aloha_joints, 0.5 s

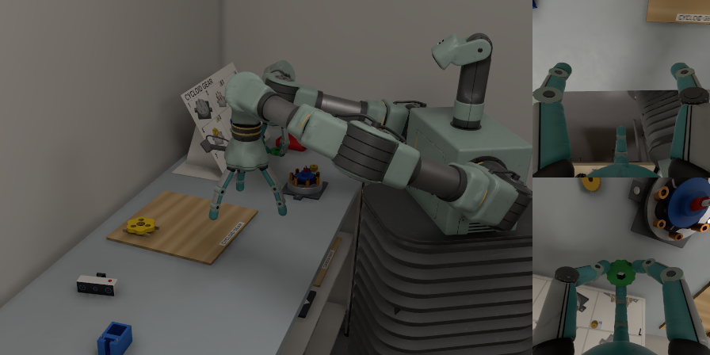R joints 102 4 93 104 48 100 -6, 347 -547 89, -1 0 -100, 66 75 0, 37, tips 0 -26 146, 23 13 146, -24 13 146. L joints 116 17 -99 75 -105 117 -71, 540 73 231, 0 0 -100, 0 -100 0, 142, tips 0 82 147, 71 -41 147, -71 -41 147. Torso joints 304. Base. Camera 722 1244 842, -17 -89 -42, -98 17 3
[2.027, 0.290, -1.727, 1.313, -1.833, 2.043, -1.247, 1.00, 0.000, 0.082, 0.147, 0.071, -0.041, 0.147, -0.071, -0.041, 0.147, 1.788, 0.072, 1.625, 1.809, 0.835, 1.750, -0.105, 0.26, 0.000, -0.026, 0.146, 0.023, 0.013, 0.146, -0.024, 0.013, 0.146, 0.304, 0.000, 0.000, 0.000]

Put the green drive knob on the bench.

[2.027, 0.291, -1.727, 1.314, -1.833, 2.043, -1.247, 1.00, 0.000, 0.082, 0.147, 0.071, -0.041, 0.147, -0.071, -0.041, 0.147, 1.623, 0.118, 1.692, 1.732, 1.016, 1.719, -0.005, 0.16, 0.000, -0.016, 0.143, 0.009, 0.005, 0.140, -0.010, 0.006, 0.141, 0.304, 0.000, 0.000, 0.000]
